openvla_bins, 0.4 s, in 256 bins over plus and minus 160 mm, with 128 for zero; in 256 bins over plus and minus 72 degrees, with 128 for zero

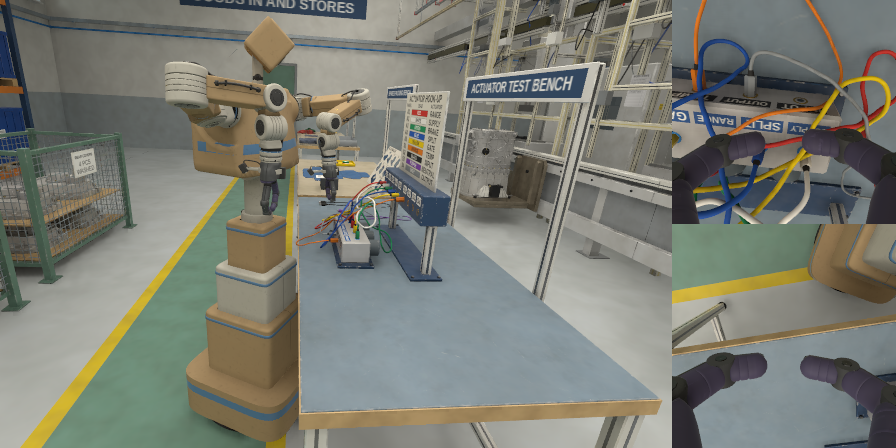R -184 -29 1040, -6 95 32, 10 -31 94, 22, tips 0 -20 130, 0 19 131. L -20 -91 1479, 4 96 29, -24 -27 93, 25, tips 0 21 130, 0 -21 131. Base. Camera 550, 5 -95 -32

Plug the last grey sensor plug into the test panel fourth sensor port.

128 128 128 128 128 128 45 128 128 128 128 128 128 148 81 192 129 105 134 51 128 128 128 128 128 128 128 128 128
